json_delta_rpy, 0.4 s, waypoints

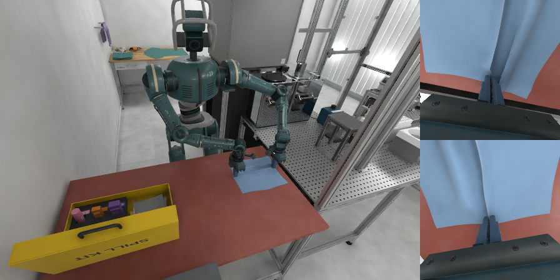R 399 137 14, 1 1 -100, 100 -1 1, 2. L 404 390 14, 1 0 -100, -100 2 -1, 2. Base. Camera 1075 -289 843, -75 29 -60, 33 94 4

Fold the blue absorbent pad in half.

{"right": {"position": {"x": 0.1, "y": -1.7, "z": 12.5}, "rotation": {"roll": -0.2, "pitch": 0.0, "yaw": 0.0}, "grip": 0.00}, "left": {"position": {"x": 0.1, "y": 0.4, "z": 15.0}, "rotation": {"roll": 0.0, "pitch": -0.1, "yaw": 0.0}, "grip": 0.03}}
